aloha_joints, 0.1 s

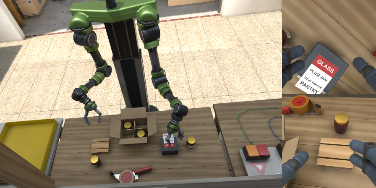R joints 25 -16 124 59 -95 48, 470 -230 1032, 72 15 -68, 21 -98 0, 60, tips 0 -39 146, 12 38 146, -12 38 147. L joints 21 13 92 42 -79 101, 620 348 984, 30 7 -95, 57 -81 12, 70, tips 0 44 146, 12 -43 146, -12 -43 146. Torso joints 744. Base. Camera 1268 277 2273, -64 -10 -76, -2 99 -12
[0.373, 0.235, 1.612, 0.727, -1.373, 1.755, 0.56, 0.000, 0.044, 0.146, 0.012, -0.043, 0.146, -0.012, -0.043, 0.146, 0.428, -0.285, 2.164, 1.024, -1.665, 0.844, 0.47, 0.000, -0.039, 0.146, 0.012, 0.038, 0.146, -0.012, 0.038, 0.147, 0.744, 0.000, 0.000, 0.000]

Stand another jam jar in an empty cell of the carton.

[0.374, 0.237, 1.609, 0.727, -1.373, 1.754, 0.56, 0.000, 0.044, 0.146, 0.012, -0.044, 0.146, -0.012, -0.044, 0.146, 0.425, -0.285, 2.164, 1.023, -1.663, 0.845, 0.47, 0.000, -0.039, 0.146, 0.012, 0.038, 0.146, -0.012, 0.038, 0.147, 0.744, -0.009, -0.041, 0.095]
